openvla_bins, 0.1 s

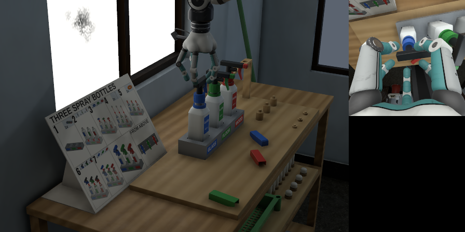R 78 -124 1798, -1 92 39, 100 1 -1, 58, tips 0 -37 147, 35 -11 147, 22 30 147, -22 30 147, -35 -12 147. Base. Camera 882, 1 -92 -40

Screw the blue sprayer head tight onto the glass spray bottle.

128 126 127 129 92 113 95 128 128 128 128 128 128 128 128 128 128 128 128 128 128 128 128 128 128
